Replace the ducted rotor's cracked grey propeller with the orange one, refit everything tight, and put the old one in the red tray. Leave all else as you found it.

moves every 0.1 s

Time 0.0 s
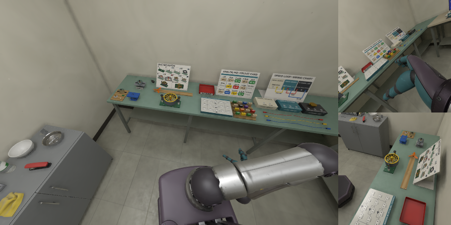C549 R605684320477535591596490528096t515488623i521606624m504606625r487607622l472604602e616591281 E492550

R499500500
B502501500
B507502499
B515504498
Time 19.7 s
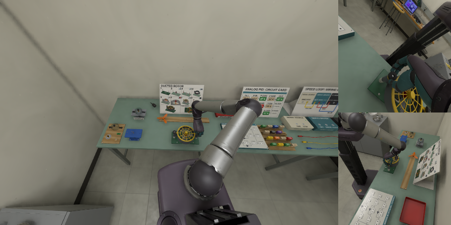C552 R559704360501600500517499401022t515527624i524564625m506564625r490543556l478542551e589596332 E490552

Rt500504499i500497499m500499499
R499500499501502500500t500499500i500501500m500501500
R500500499501512500500t500497500i500503500m500503500
R500500499500525500500t500495500i499505500m500505500e512508491
R500500499500544500500t500494500i499507500m500507500r500499504l500498504
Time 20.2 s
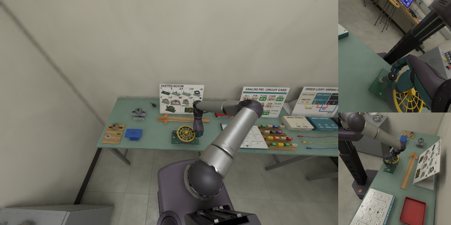C552 R559704360501600500502500400031t515523624i524568625m506568625r490543556l478542551e590597331 E490552

R500499499500560501500t500498500i499505500m500505500r500499503l500499503
R500499499501572500500i500502500r500498506l501498505e535507463
R500499499501577500500r500499504l501500503
R500499499500580501500l500500503
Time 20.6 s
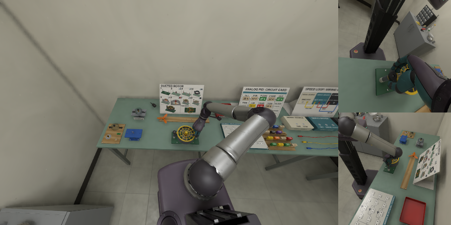C552 R559704360501600500434501425035t515522624i524572625m506572625r490541562l478540556e600599321 E490552

R499499500500581501500r500500502l500500502
R499499500500581501500r500500502
R499499500501581501500r500500502l501500501
R500498499501581501500r500500502l501500501
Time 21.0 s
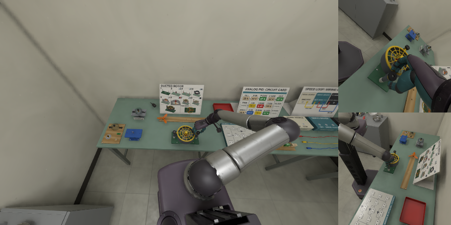C552 R559704361501600499400501500035t515522624i524572625m506572625r490541565l479540558e609595305 E490552

R500498499501581501500
R500498498501581501500l500499501
R500499498501581500500
R500499498501581500500
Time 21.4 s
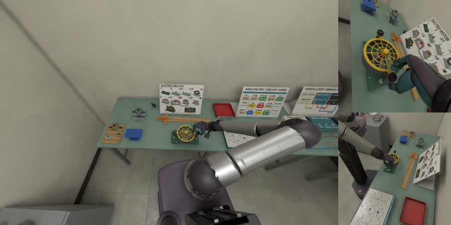C552 R558704361500600499427500569036t515521624i524572625m506572625r490540566l479539559e609585296 E490552

R500499498501581500500e474473533
R502499498501581499500e473487543
R503499497500581498500e474502549
R503499495499581498500t501502500
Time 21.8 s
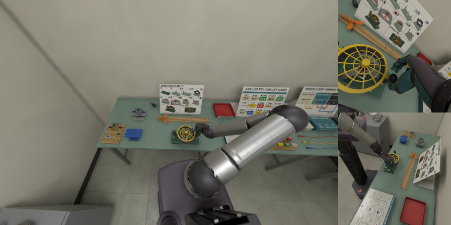C552 R558704362498600501516500599037t514520624i524572625m506572625r490540566l478539559e602579307 E490552

R502500494499580498500t501502500e476525553
R501500494498580498500t501502500e477532550
R500500494498580498500t501502500e479537545
R499500494498580498500e481539539
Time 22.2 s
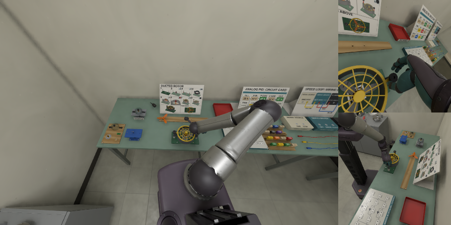C552 R560704362498600501585501552035t515522624i524572625m506572625r490540566l478539559e596587321 E490552

R498499495498580498500e484539532
R497499496498580499500t500499500e490539523
R497499496498580499500e494537516
R497499497499580500500e501535507
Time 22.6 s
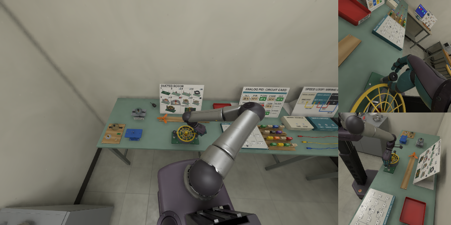C552 R560704361500600501598500480035t515522624i524572625m506572625r490540566l478539559e593599329 E490552

R497499497499580500500
R498499498499581500500
R498499498499581500500
R499499499499580501500e521527479
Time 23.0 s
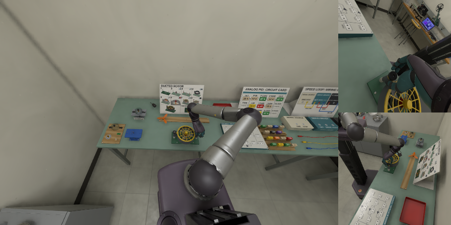C552 R559704360501600501539500408036t515522624i524572625m506572625r490540566l478539559e595608328 E490552

R499499499500580501500
R500499499500580501500
R500499500500580501500
R500499500500581501500e534512448
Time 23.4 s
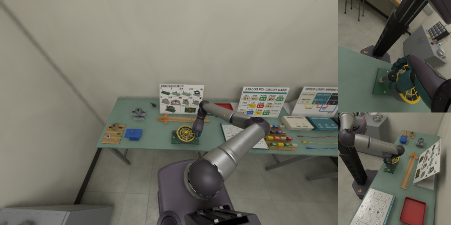C552 R559704360501600500457501410036t515522624i524572625m506572625r490540566l478539559e603614318 E490552

R500499500500581501500
R500499499500581501500e533507433
R499498499500577501500
R499498499501557501500
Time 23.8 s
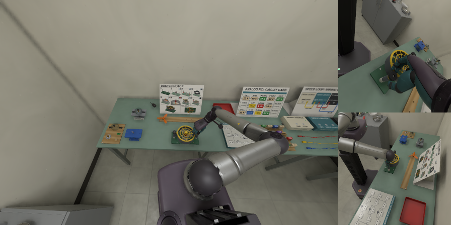C552 R559704360501600499404501472036t515522624i524572625m506572625r490540566l478539559e613617300 E490552

hold
R499499500
hold
hold
